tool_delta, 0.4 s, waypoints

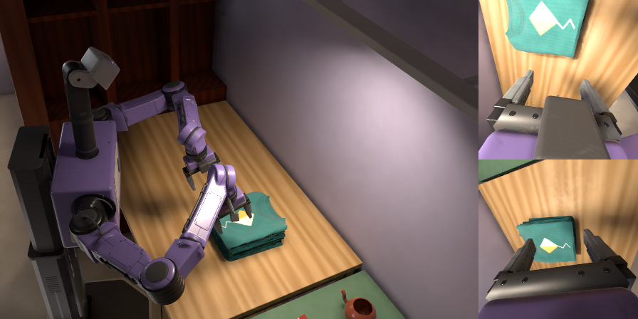R 72 1111 1024, 24 96 13, -85 27 -44, 94. L -26 1111 1211, 24 96 12, -86 27 -44, 94. Base. Camera 2119, 5 64 77, 100 -8 0

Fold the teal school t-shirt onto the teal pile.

R505487488498500500500 L496485488498500500500 B500500500
